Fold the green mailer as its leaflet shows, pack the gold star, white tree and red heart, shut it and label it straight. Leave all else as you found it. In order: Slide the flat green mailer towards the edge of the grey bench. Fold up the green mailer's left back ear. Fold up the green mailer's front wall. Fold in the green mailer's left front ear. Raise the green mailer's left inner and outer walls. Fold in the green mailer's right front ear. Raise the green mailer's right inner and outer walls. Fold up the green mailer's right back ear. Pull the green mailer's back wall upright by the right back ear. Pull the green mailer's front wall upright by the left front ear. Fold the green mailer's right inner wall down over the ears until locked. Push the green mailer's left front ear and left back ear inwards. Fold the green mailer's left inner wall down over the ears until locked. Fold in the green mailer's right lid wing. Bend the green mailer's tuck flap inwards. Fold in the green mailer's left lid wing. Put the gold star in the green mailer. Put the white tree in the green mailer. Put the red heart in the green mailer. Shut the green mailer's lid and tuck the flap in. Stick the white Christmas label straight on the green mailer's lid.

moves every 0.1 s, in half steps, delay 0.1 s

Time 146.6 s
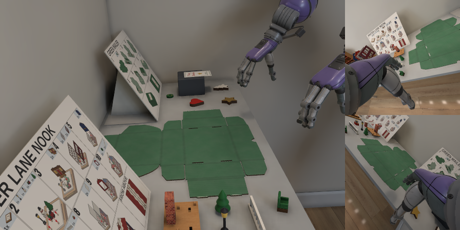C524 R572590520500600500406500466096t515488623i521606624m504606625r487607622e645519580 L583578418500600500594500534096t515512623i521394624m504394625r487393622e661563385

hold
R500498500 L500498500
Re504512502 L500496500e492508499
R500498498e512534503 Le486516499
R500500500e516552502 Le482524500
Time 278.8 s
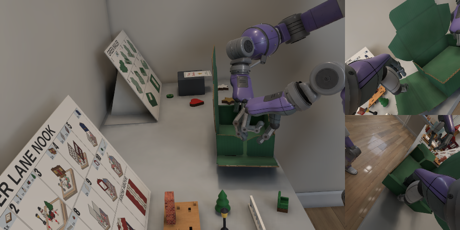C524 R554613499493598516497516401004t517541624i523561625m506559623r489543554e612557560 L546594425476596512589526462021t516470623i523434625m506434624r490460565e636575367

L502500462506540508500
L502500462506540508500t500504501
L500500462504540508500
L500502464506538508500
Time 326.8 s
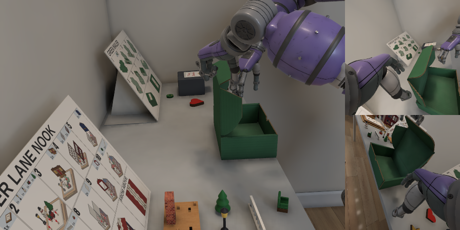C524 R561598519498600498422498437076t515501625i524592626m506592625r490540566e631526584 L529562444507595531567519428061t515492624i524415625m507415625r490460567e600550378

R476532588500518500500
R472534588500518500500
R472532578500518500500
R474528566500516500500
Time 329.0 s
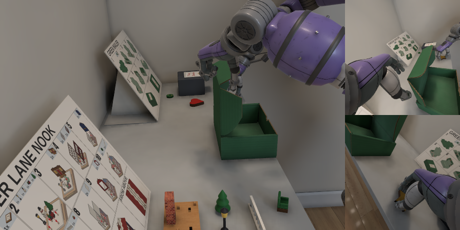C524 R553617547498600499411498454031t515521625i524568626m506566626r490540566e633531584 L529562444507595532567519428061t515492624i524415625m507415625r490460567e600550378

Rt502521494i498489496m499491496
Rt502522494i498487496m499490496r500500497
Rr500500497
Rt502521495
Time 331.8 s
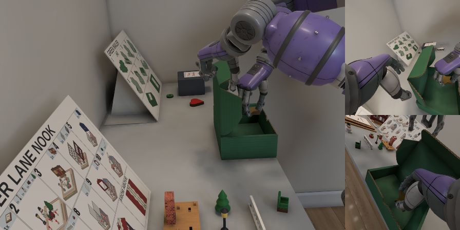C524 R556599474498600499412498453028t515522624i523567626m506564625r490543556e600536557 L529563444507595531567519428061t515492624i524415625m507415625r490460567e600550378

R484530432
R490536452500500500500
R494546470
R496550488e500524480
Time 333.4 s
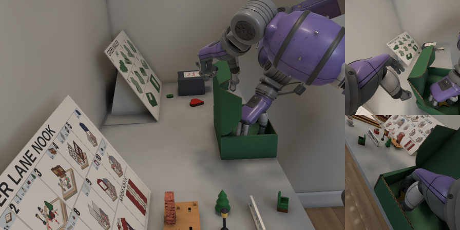C524 R553616458498600498412498452032t515521624i523569626m506566625r490543556e595548541 L529562444507595532567519428061t515492624i524415625m507415625r490460567e600550378

Rt500494500i500507500m500507500r500499502
Rt500493500i500507500m500510500r500499505
Rt500493500m500507500r500499505
Rt500494501i501501500r500499506
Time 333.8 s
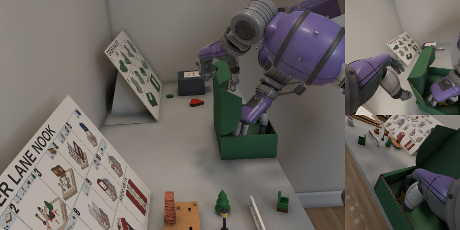C524 R553616458498600498412498452043t515517624i523576626m506574625r490542559e595548541 L529562444507595532567519428061t515492624i524415625m507415625r490460567e600550378

Rr500499505
Rt500496500r500499504
hold
hold
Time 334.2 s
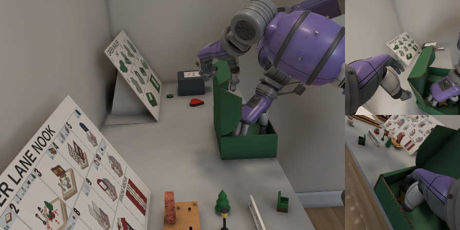C524 R553616458498600498412498452046t515514624i524576626m506576625r490540565e595548541 L529562444507595532567519428061t515492624i524415625m507415625r490460567e600550378

R500484500t500491500i500506500m500506500
R500466500t500484500i500512500m500512500
R498446500t500484500i500516500m500516500
R500436502500502500500t500492500i500513500m500513500
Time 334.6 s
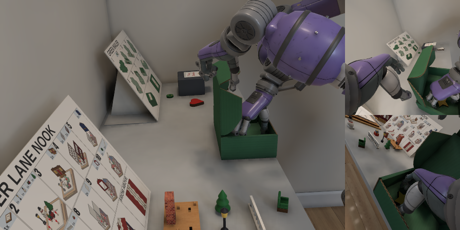C524 R553612458498600498412498452067t515503624i524585626m507584626r490540565e595546542 L529562444507595532567519428061t515492624i524415625m507415625r490460567e600550378

R500430506500504500500t500499500i500507499e492458514
R504434516500508500500
R510456540500518500500
R516478564500528500500
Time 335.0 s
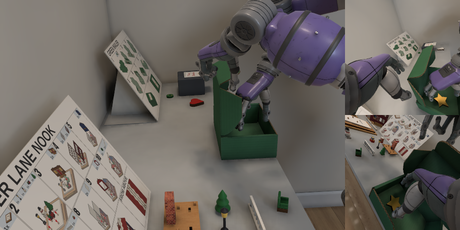C524 R553599461498600498410497456081t515499624i524594625m507594626r490540565e594539545 L529562444507595532567519428061t515492624i524415625m507415625r490460567e600550378

R520492576500534500500
R518494576500534500500e528496546
R518496574500534500500e528494544
R516496572500534500500e528496538
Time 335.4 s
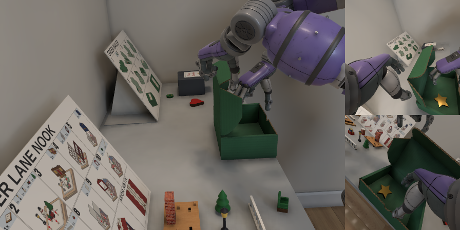C524 R557596476497600498402497479080t515499624i524594625m507594626r490540565e599538555 L529562444507595532567519428061t515492624i524415625m507415625r490460567e600550378

R516498574502534498500e530496540
R516500576502534498500
R514502576500534500500
R512502574500534500500
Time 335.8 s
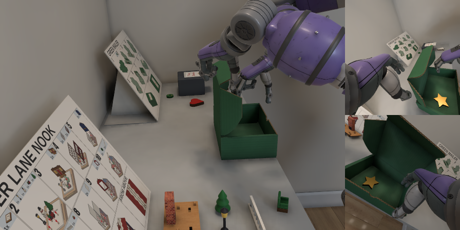C524 R560596492497600499400497503080t515499624i524594625m507594626r490540565e605538563 L529562444507595532567519428061t515492624i524415625m507415625r490460567e600550378

R510502574500532500500
R506504576502534500500e532492532
R504506580500536500500e532490528
R502506582500538500500e534490530
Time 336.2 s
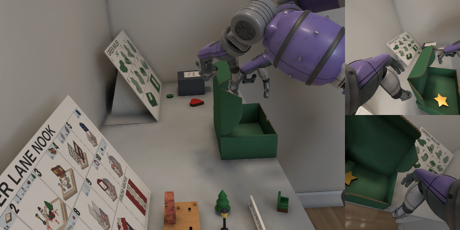C524 R562597508497600500404497527080t515499624i524594625m507594626r490540565e613537571 L529562444507595532567519428061t515492624i524415625m507415625r490460567e600550378

R500508588500540500500
R496510590502540500500
R494510590500540498500
R492510590500540500500
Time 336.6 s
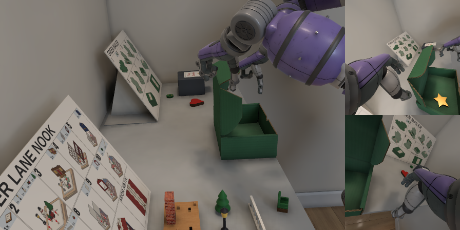C524 R562598526497600500416497553080t515499624i524594625m507594626r490540565e620536576 L529562444507595532567519428061t515492624i524415625m507415625r490460567e600550378

R490512588500540500500
R488514586500540500500e516490512
R488512586500538500500
R488512588502540500500
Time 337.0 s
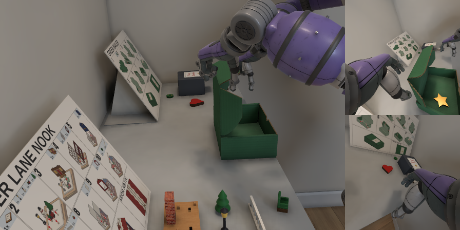C524 R560601544497600500435498576080t515499624i524594625m507594626r490540566e626535580 L529563444507595532567519428061t515492624i524415625m507415625r490460567e600550378

R488512588502540500500
R486514588500538500500
R484514588500538500500
R484514588500540498500
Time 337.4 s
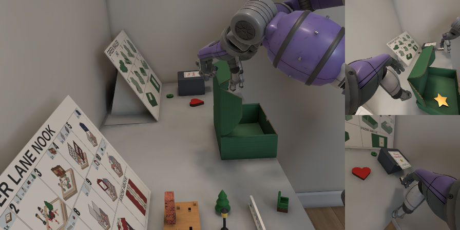C524 R557604563498600501459498591080t515499624i524594625m507594626r490540566e628534581 L529562444507595532567519428061t515492624i524415625m507415625r490460567e600550378

R484514588500540500500e488500494
R484514586502538500500e486500492
R486512578502534500500e480506488
R486512568500532500500e478508486
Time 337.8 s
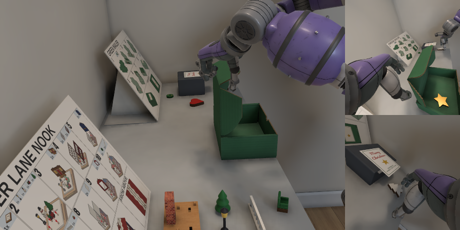C524 R554607581499600502486498599080t515499624i524594625m507594626r490540566e626535580 L529562444507595532567519428061t515492624i524415625m507415625r490460567e600550378

R490508546500522500500
R494504530502512500500
R498502514502506500500
hold
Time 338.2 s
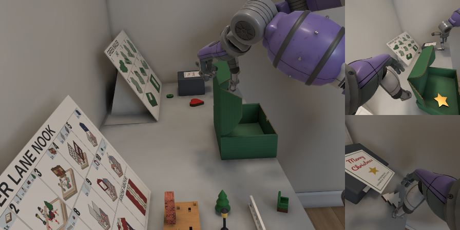C524 R552608591500600502500498600080t515499624i524594625m507594626r490540566e623536578 L529563444507595532567519428061t515492624i524415625m507415625r490460567e600550378

hold
R500516500t500503500i500496500m500498500
R498530502500502500500t500508500i500490500m500492500
R498538502t500512500i500487500m500488500
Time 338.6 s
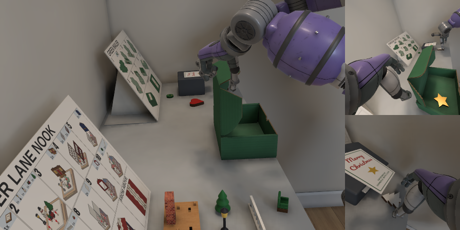C524 R552610591500600502501498600077t515501624i524592625m507593626r490540566e622537577 L529562444507595532567519428061t515492624i524415625m507415625r490460567e600550378

R498534500t500512500i500487500m500488500
R500526500t500511500i500487500m500488500
R500516500t500510500i500488500m500488500
R500508500t500510500i500488500m500487500
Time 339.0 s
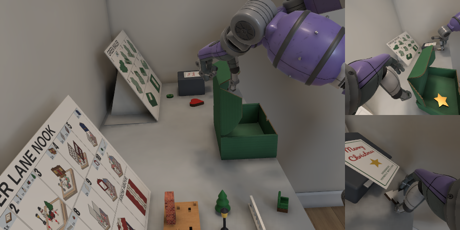C524 R552616591500600502502498600047t515515624i524575625m506578626r490540566e621540576 L529562444507595532567519428061t515492624i524415625m507415625r490460567e600550378

R500504500t500510500i500489500m500487500
Rt500501500i499499500m500499500
Rt501509498i498497498m500500498r500500499
Rt502517496i498493497m500498497r500500497
